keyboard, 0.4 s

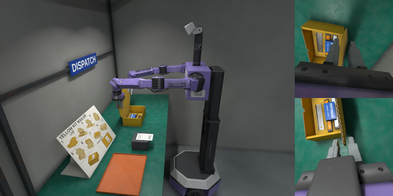R -194 619 1615, -8 77 -64, -99 1 14, 24. L -243 595 1270, 4 99 13, -99 2 14, 24. Base. Camera 797, -1 38 92, 100 3 0

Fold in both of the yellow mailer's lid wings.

R> d1 e1 x24 L> d1 q1 x24
